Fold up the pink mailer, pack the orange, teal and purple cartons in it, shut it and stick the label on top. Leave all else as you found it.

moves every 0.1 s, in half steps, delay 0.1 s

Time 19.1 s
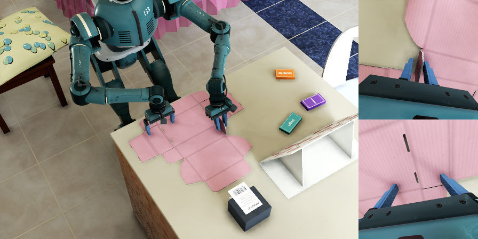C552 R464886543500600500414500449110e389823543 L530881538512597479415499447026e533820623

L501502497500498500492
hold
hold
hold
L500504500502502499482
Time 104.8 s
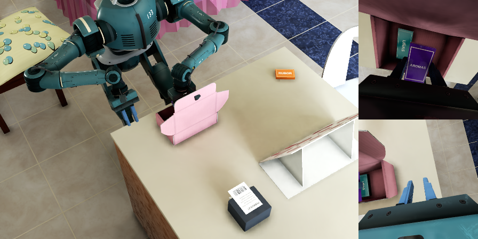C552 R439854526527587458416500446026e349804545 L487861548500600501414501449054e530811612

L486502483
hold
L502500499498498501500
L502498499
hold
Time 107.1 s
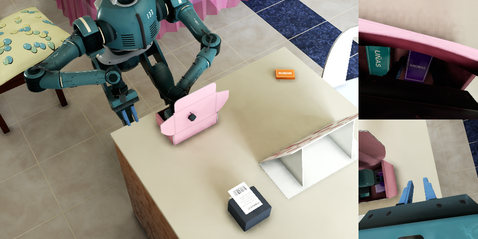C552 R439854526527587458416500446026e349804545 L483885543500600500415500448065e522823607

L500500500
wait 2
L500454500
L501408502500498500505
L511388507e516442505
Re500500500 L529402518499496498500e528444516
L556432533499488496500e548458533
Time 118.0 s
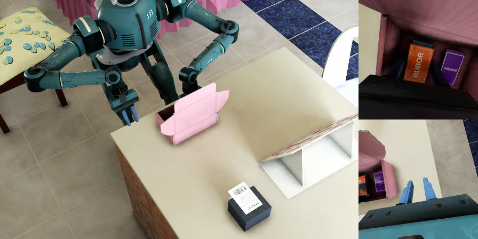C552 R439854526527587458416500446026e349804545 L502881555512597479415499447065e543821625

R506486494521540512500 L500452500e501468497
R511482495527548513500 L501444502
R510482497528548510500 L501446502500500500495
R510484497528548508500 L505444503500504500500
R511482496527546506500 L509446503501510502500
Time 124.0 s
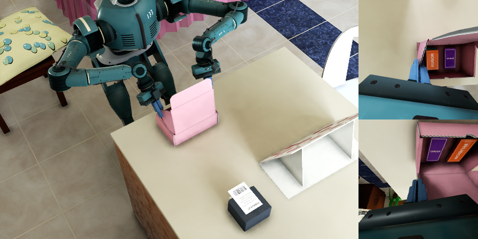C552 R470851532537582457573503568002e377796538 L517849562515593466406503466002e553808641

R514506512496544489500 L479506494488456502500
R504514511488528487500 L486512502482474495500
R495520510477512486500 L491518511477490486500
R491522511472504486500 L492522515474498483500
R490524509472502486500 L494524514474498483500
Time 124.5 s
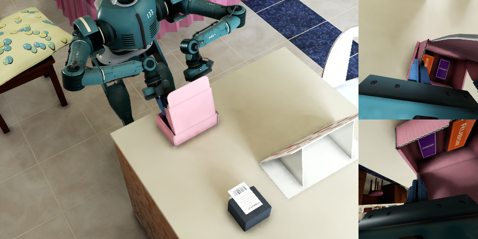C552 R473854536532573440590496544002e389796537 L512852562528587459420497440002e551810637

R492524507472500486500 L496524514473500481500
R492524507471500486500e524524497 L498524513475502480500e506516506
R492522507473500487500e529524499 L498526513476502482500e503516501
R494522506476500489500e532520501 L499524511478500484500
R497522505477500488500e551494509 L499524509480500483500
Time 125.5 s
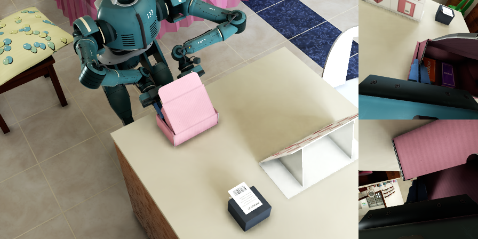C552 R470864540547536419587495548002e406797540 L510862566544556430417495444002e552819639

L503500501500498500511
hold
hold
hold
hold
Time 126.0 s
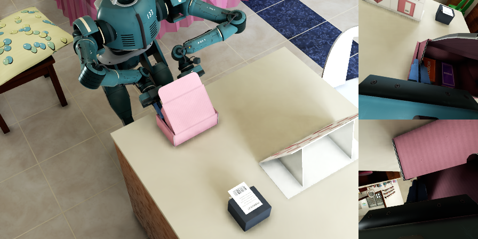C552 R470864540547536419587495548002e406796540 L510862566544556430417495444002e552819639

hold
L497500503502500499500
L488496516509502503500
L478492532518502509500
L472490546526502515500
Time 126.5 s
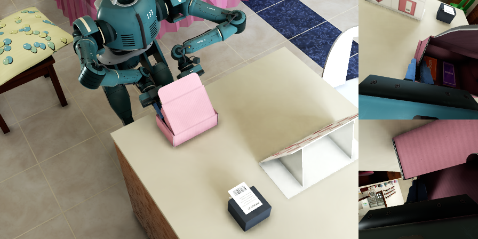C552 R470864540546537419588495547002e405796540 L509861568544559432417496444013e552818639

L472488553531502518500
L497480545529514512500
Re502502499 L529472533522528504500e531462578
L544468526523538499500
L543462522524546497500
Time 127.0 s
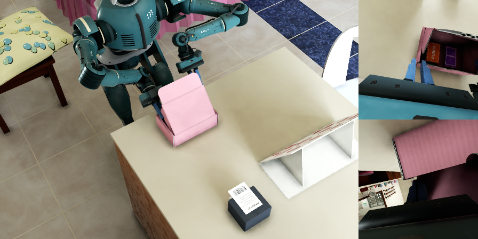C552 R470864540546537419588495547002e406797540 L508857580531577444412501452013e556812648

L536456516525548499500
L533450511525548499540
L522446504524548497540
L516442497526550496540
L507442489526550496533
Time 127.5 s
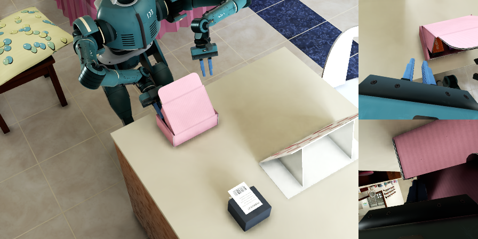C552 R470864540546537419588495547002e406797540 L517844583511588454401509495025e560805666

L499442484527550498500
L488448476525550499500
L481456466524550497500e479468431
L473468460524550497500e468466418
L465482456526548496500
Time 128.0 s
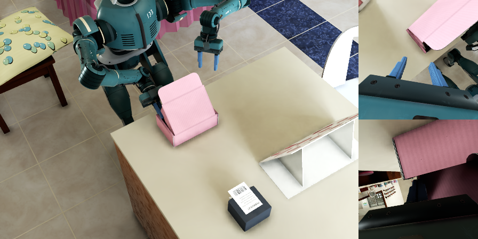C552 R470864540546537419588495547002e406797540 L515829577496597477412507546058e554795650

L461494456524548497500
L459502456524548497500
L457506457524550497500
L457506457522546497500e438482423
L458506452514528498500e439474439
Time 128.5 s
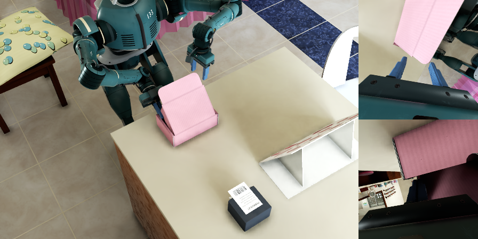C552 R470864540546537419588495547002e405797540 L506828566493600501438495578058e544793630

L462504453e450482455
L476504470
hold
hold
hold
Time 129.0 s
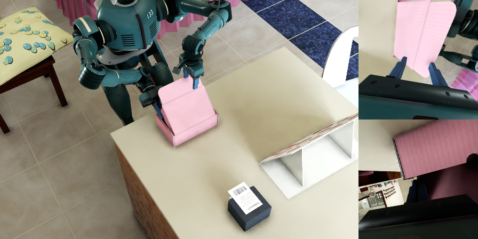C552 R470864540546537419588495547002e405797540 L498829557495600508448491585058e533789620

hold
hold
hold
L499526498500502500500
L499550498
L497552505
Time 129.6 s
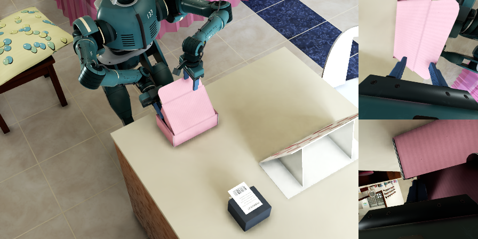C552 R470864540546537419588495547002e405797540 L498833557495600508448491585058e534790620

L493540513
L495538510497500499500
L497540505497500499506
L501536502497500497500
L499532503492500494493e508504506
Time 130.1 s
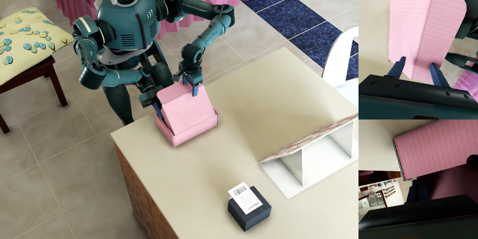C552 R470864540546536419588495547002e406797540 L497842559495600507448491585064e537796621

L502528499476500484500e517494520
L505524494461500475484e521488527
R500498500 L506520492456500472500e522488529
L506516492453500471489
L507516489451500469500
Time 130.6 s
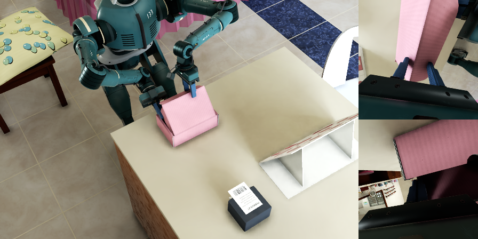C552 R470864539545536418588496547002e406797540 L497848558515595474451530582041e541794627

L506514492456500472500
L505512494474500483500
hold
hold
L502506499500498500500
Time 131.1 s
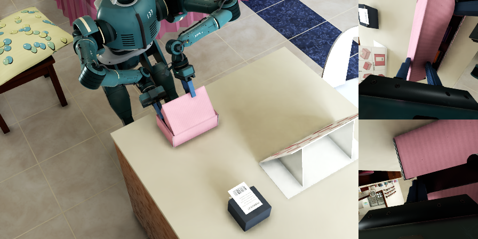C552 R470864539545536419588496547002e406797540 L498849557527585454457553573039e542793628

hold
hold
R501498502499498498511 L503506497494500495496
R499498504502498499500 L503506497489500493500
R488496516511498507500 L503506497492500494500
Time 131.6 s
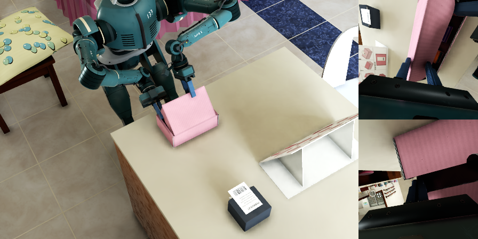C552 R470864539546536419588495547008e406797540 L498849557529582452458557571037e542793628

R478494532522498516500
R470492545532498523500e463460503
R462492547539498525500e451456505
R448490516536498520500e415464501
R436490476526500517500e383472501
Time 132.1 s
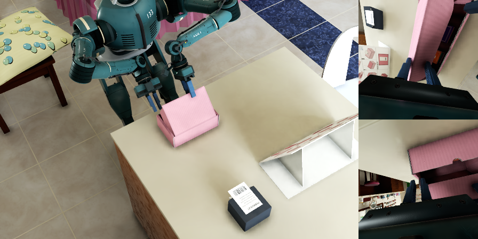C552 R462861549539563432588498548013e398789540 L498850557530581450459559570036e542793628

R431488452524500516500e365480510
R433486447523500514500e365502517 L500504500497498499500
R440482443521500514500e378518519 L499512504489498493500
R446480441521500514500 L495522510481500487500
R452476440521500514500 L493528513474500485500
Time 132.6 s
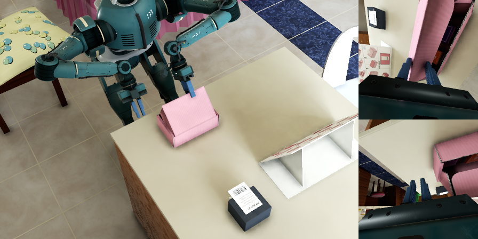C552 R445857536529580448588499548013e364787543 L498851558533577446460564566036e542794628

R459478442521500512500 L493530511472500484500
R476486462513500508500 L494530508474498483500e486516475
L496530508476498484500
L498528507479500486500
L498526507487500492510
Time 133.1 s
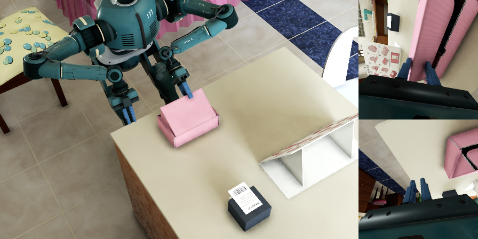C552 R438853526523587457588500547013e352789548 L496859561543555429472583547036e539800622

L495518510523498514500e514512512
L492512515560498538500e539532538
L490510516566500542500e536536535
L492512515553502536500
L492516513547502529500
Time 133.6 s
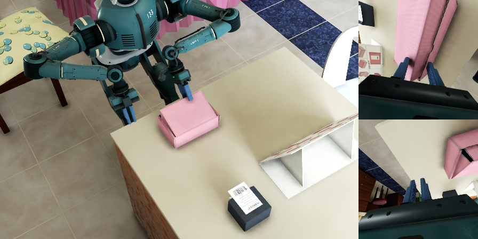C552 R438853526523587457588500547013e352789548 L494862564526586457455550574046e544806627

L491518511544500528500
L494520508539500525500
L495520506534500523500
L497520503524500518500
L498518501516500510500
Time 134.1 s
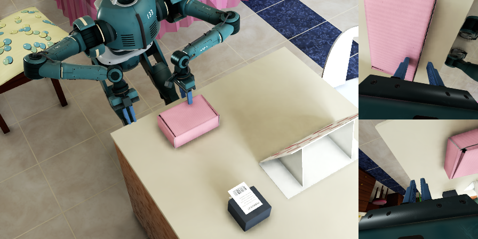C552 R438853526523587457588500547013e352789548 L493866566507599487448515584046e543809626

L498514501510500505500
L500512500
L500508500503500501500
hold
hold
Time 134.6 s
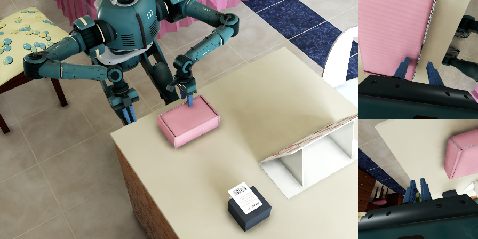C552 R438853526523587457588500547013e352789548 L492869566504600494448507585046e543811625

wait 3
L514470506499500498480
L531440513496498495500
L557438520485488484500e525454540
L578460528476478470500
L592476532470476463500
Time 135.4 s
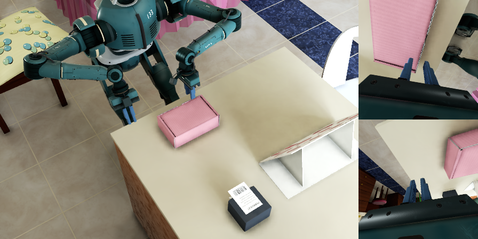C552 R438853526523587457588500547013e352789548 L499860569509599489446514583026e546806629

L592486532470476463500
L594490534469474461500
L592490534470474463500
L593488536470474463500
L592488539470476463500e515502550
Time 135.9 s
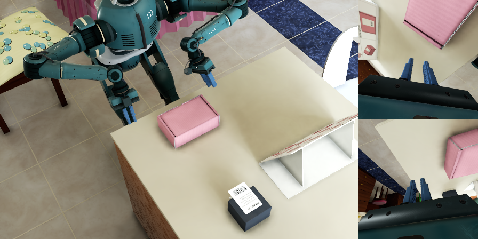C552 R438853526523587457588500547013e352789548 L524855577546583469441555559026e554802646

L592488539470476463500e513502548
L592486539469474461500e514512546
L592486541469474461500e511520543
L583486539472476465500e510518539
L552492526483486478500
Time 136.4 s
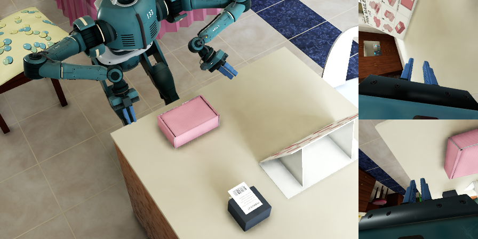C552 R438853526523587457588500547013e352789548 L549852587577551463455586525026e558805659

L517496507
L502498499499500498500
hold
hold
hold
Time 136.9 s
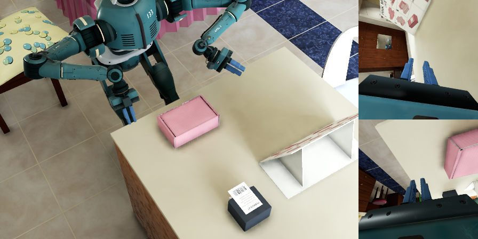C552 R438853526523587457588500547013e352789548 L556851590584541464462591515026e559806663

hold
L499502498
hold
L499500498
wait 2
B500499499
B501498493
B502496482
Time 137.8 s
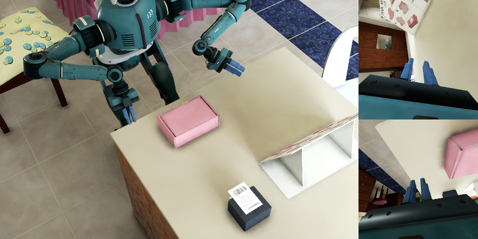C552 R438853526523587457588500547013e352789548 L555851590584541464462591516026e559806662

B503492469
B505489456
R497500499 B506486446
B506484437
B506482429
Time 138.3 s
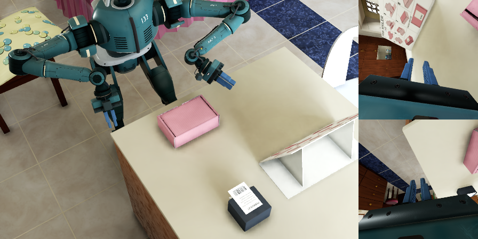C552 R415853521516587454594500533013e336789554 L541851567578541452465591521026e556806641

B507481425
B507481424
B507481425
B507482426
B506483431
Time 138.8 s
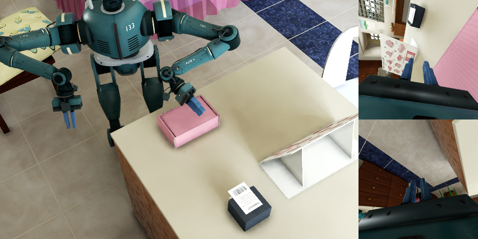C552 R371853522503587451600500506013e305789575 L505851531562541432472591530026e541806599

B506485439
B505487448
B504490460
B503493472
B502497485
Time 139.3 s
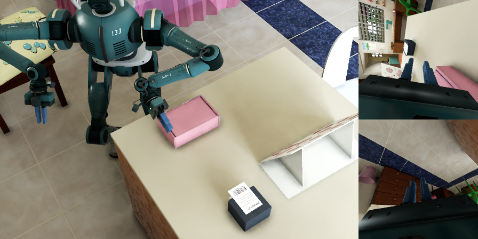C552 R341853529494587452599500486013e286789597 L474851512547541422479591535026e521806569

hold
hold
hold
hold
hold
hold
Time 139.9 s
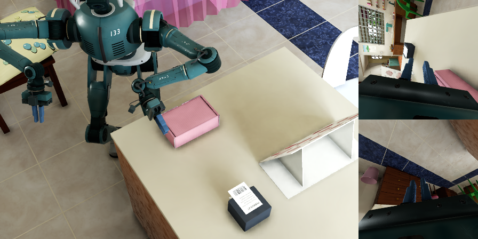C552 R339853530493587452599500485013e284789600 L472851511546541421479591535026e518806566

L535500477
L569500453
L585502444500498500500
L585502444
L583502445e530500541
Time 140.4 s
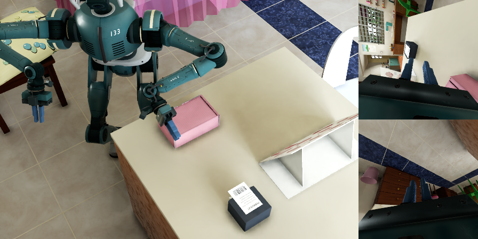C552 R339853530493587452599500485013e284789600 L486851501546541421479591535026e525807574

L583500445
L583500443500498500500
L581500445
L581500445
L583502445
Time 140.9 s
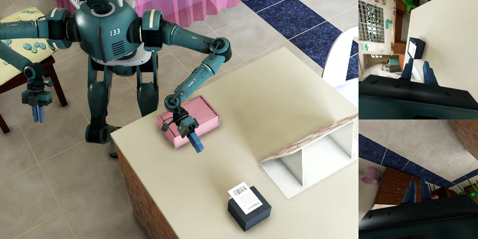C552 R339853530493587452599500485013e284788599 L508851486547541422479591535026e531808582

L581506444e496498495
L576514443
L566528442
L556542445500498500500
L531530465
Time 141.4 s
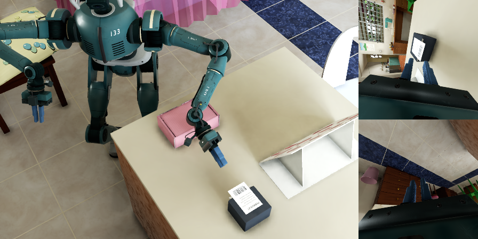C552 R339853530493587452599500485013e284789600 L528856470547541422479591535026e530809580

hold
hold
hold
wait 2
L500502500
hold
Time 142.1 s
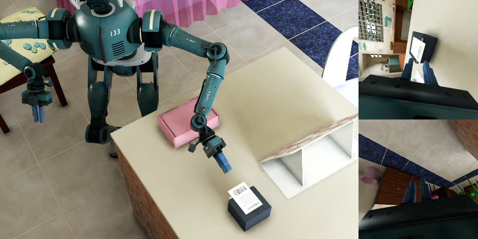C552 R339853530493587452599500485013e284789600 L530858467548541422479591535026e528810577

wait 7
R502500499
hold
hold
hold
L506518494484502490500
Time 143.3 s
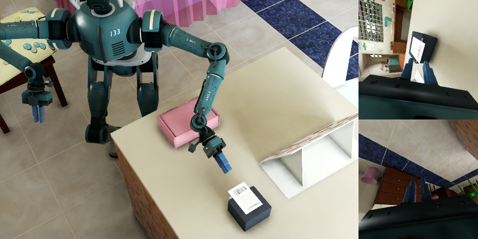C552 R340853530493587452599500485013e284789599 L531859467548541422479591535026e528810577

L510534486466502479500
L516540476461502475500
L517528467463502476500
L518516465476504484500
L518506465490502495494
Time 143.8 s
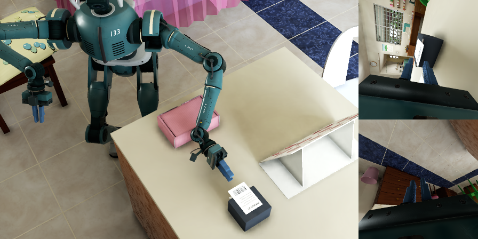C552 R340853530493587452599500485013e284789599 L534866462551512415494599510026e523820571

L520498469
L514500477500500500477
L508500487
hold
hold
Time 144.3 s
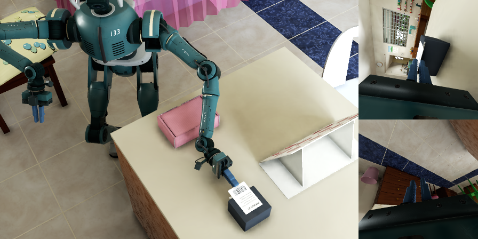C552 R340853530493587452599500485013e284789599 L538867455550507414496600506000e518824567

hold
hold
hold
L498492501503500501500
L499486503e506478505
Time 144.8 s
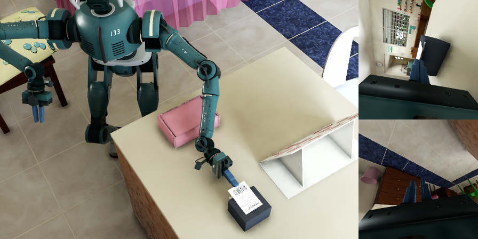C552 R340853530493587452599500485013e284789599 L538867455550507414496600506000e518824567

L497488503503500501500e505486503
L501494502e503494503
hold
hold
R501502510509482503513 L489460512
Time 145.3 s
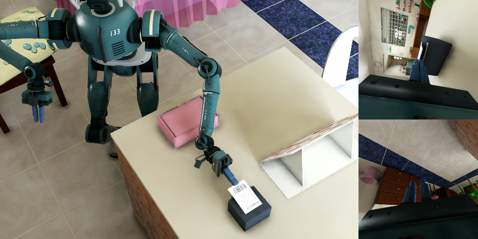C552 R340853530493587452599500485013e284788599 L537864455550509414495600508000e519821567

R504504520519464507500 L475422522500502500500
R503502524521456508500 L450420534500512500500
R503504524523456507500 L425444542503526501500
R503504522523456507500e499500503 L410472547503534501500e539478557
R501504525521456508500e504496499 L402490549503538501500e530488549
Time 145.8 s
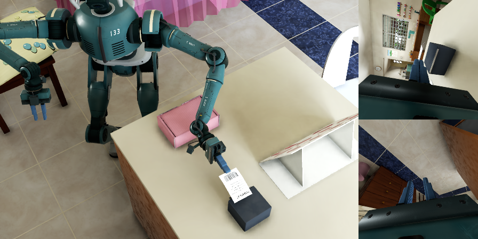C552 R340854535501594467598506518026e283789601 L525849464539510409496600509000e530813580

R501502525521456508500 L396502551503540501500e526498549
R501502525523456507500 L396502551502538499500e522504543
R501502523524456509500 L396502551502538499500e519504534
R499504523522456510500 L395502552503540501500e516502531
R499502525521456508500 L397504553503540501500e515502527
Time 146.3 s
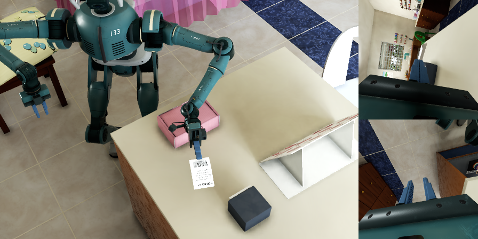C552 R341855541503599486584505554026e284788599 L500848477509512401499599512000e535813589

R499502523521460506500 L397502553502538499500e509504522
R500502513514474504500 L396502555502538499500e507504517
R499500504505490503500 L396502555504540499500e504502511
L396502555504540499500e502500506
R500500500 L398502557502538499500e499500498
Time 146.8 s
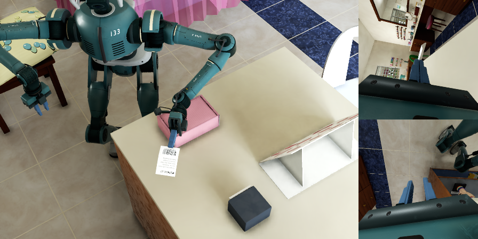C552 R341855546500600500566500575026e286787596 L473849492474514405504599514000e537813595

L398502557502538499500
L398500557502538499500
L397502559502538499500
L406502556501536497500
L444500534501522497500
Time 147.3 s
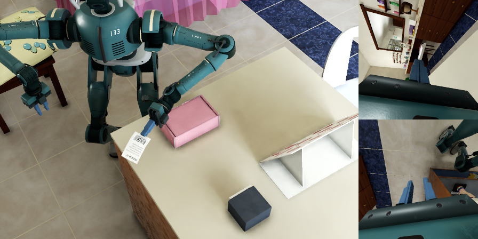C552 R341855546500600500566500575026e286787596 L445849508442516420509599513000e536814592

hold
L498500501
hold
hold
B499500504
B498499511
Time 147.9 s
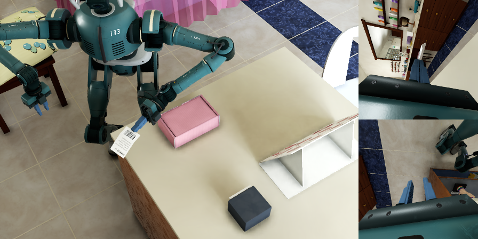C552 R341855546500600500566500575026e286787596 L438849513435517426512598513000e535814590

B498498520
B497496528
B496496535
B494495542
B493494549
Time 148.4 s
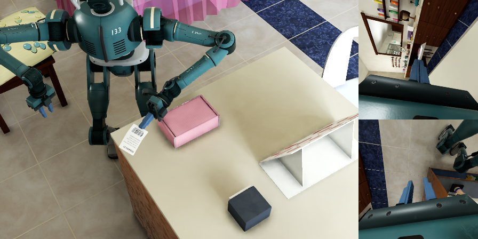C552 R347855542500600500560500580026e289787588 L447849517442517421511598514000e537814602

B493493556
B493492561
B492492567
B491491571
B490491574
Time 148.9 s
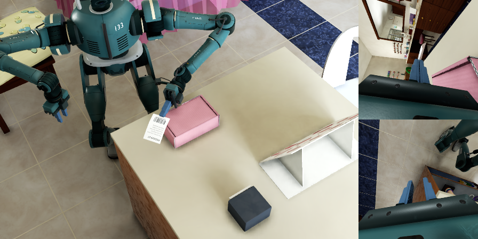C552 R366855535500600500541500591026e299787567 L469849532460517410507598516000e539814635

B490490579
B490490582
B490490582
B490490584
B490489585
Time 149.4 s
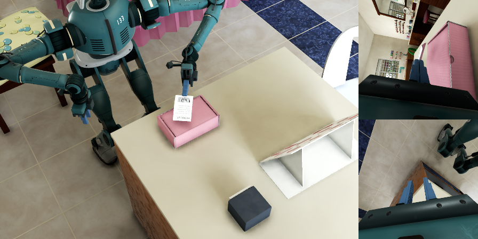C552 R393855533500600500513500599026e319787544 L492849560488517402502598517000e529814678

B490489584
B490490582
B490490580
B490491577
B491491572
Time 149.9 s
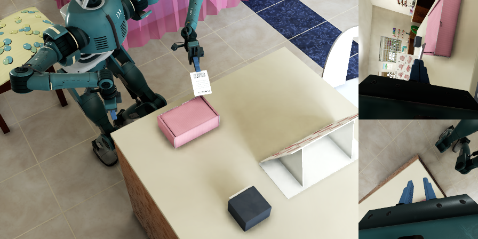C552 R421855538500600500482500598026e347787527 L507849595518517403497598517000e506814719

B491492569
B492492564
B493493557
B494493553
B494495545
